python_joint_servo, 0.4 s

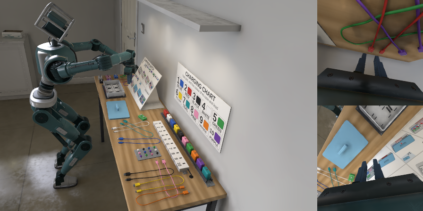R joints 110 30 -108 84 -72 84 -94, 515 -145 177, -1 0 -100, 57 82 -1, 19. L joints 90 32 -116 65 -116 35 -124, 710 256 39, 67 1 -74, -1 100 0, 23. Torso joints 306. Base. Camera 158 -1769 910, 30 82 -49, 95 -31 6
right.servo_j([1.918, 0.516, -1.889, 1.473, -1.251, 1.472, -1.642])
right.gripper.move(0.019)
left.servo_j([1.562, 0.555, -2.018, 1.128, -2.029, 0.614, -2.157])
left.gripper.move(0.023)
torso.move(0.306)
base.move(0.000, 0.000, 0.000)

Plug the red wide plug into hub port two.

left.servo_j([1.500, 0.569, -2.020, 1.159, -2.281, 0.551, -1.939])
